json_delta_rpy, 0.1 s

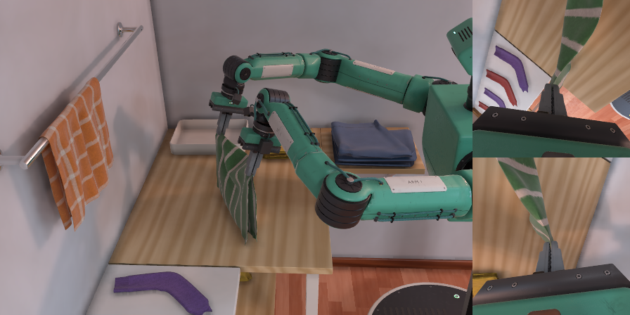R 780 -156 1038, 30 15 -94, 86 39 33, 2. L 668 87 1039, 31 15 -94, -85 -39 -35, 2. Base. Camera 553 1287 1807, 11 -85 -51, -99 -9 -6

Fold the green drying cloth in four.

{"right": {"position": {"x": 11.9, "y": 4.6, "z": 1.2}, "rotation": {"roll": 0.2, "pitch": -0.4, "yaw": 3.5}, "grip": 0.01}, "left": {"position": {"x": -4.8, "y": -1.5, "z": 1.1}, "rotation": {"roll": -0.1, "pitch": -0.4, "yaw": 3.6}, "grip": 0.01}}
